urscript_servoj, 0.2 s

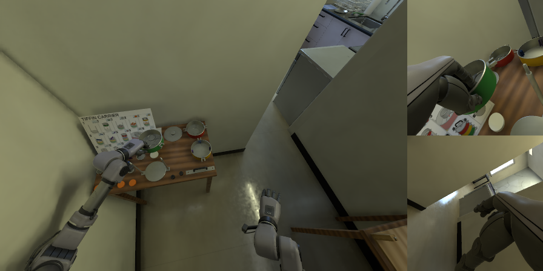R joints -29 13 132 160 54 -170, 362 -267 156, 25 -40 -88, 96 2 27, 96, tips 15 -12 123, 26 105 124, 5 106 125, -16 106 122, -40 102 103. L joints -8 38 110 39 -45 -1, 495 403 191, 26 -6 -96, -94 21 -26, 0, tips 15 -42 123, 21 -55 125, 5 -51 125, -11 -52 122, -31 -63 109. Torso joints 587. Base. Head 12 58. Camera 228 14 886, 53 11 -84, 21 -98 0
servoj([-0.4984, 0.2204, 2.3011, 2.7856, 0.9360, -2.9678]) # right
rq_move(0) # right
set_thumb([0.015, -0.012, 0.123]) # right
set_index([0.026, 0.105, 0.124]) # right
set_middle([0.005, 0.106, 0.125]) # right
set_ring([-0.016, 0.106, 0.122]) # right
set_little([-0.040, 0.102, 0.103]) # right
servoj([-0.1466, 0.6689, 1.9150, 0.6749, -0.7828, -0.0109]) # left
rq_move(255) # left
set_thumb([0.015, -0.042, 0.123]) # left
set_index([0.021, -0.055, 0.125]) # left
set_middle([0.005, -0.051, 0.125]) # left
set_ring([-0.011, -0.052, 0.122]) # left
set_little([-0.031, -0.063, 0.109]) # left
set_torso([0.587])
set_base([0.000, 0.000, 0.0000])
set_head([0.2065, 1.0037])

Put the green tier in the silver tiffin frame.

servoj([-0.4981, 0.2233, 2.3014, 2.7839, 0.9366, -2.9655]) # right
servoj([-0.2825, 0.5673, 2.0994, 0.2156, -0.8720, 0.4166]) # left
set_thumb([0.024, -0.090, 0.085]) # left
set_index([0.018, -0.022, 0.104]) # left
set_middle([0.005, -0.032, 0.113]) # left
set_ring([-0.010, -0.044, 0.118]) # left
set_little([-0.032, -0.061, 0.109]) # left
